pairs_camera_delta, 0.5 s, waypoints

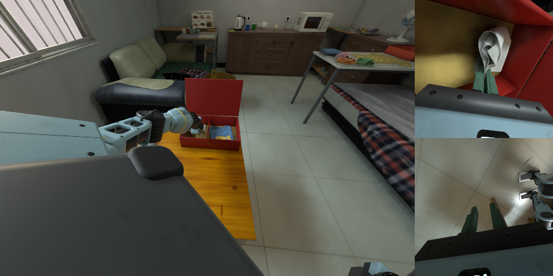R 378 412 374, -1 70 71, -78 44 -45, 27. L -58 -58 967, 11 20 97, 16 -97 18, 4. Base. Head 50 45. Camera 1234, 0 -71 -71

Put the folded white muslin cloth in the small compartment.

R: position x=+0 y=+0 z=+0 | L: position x=-1 y=+2 z=-14 rotation rx=-2.8 ry=-1.0 rz=+0.2 grip=+3 | base forward=+0 left=+0 turn_left=+0.0
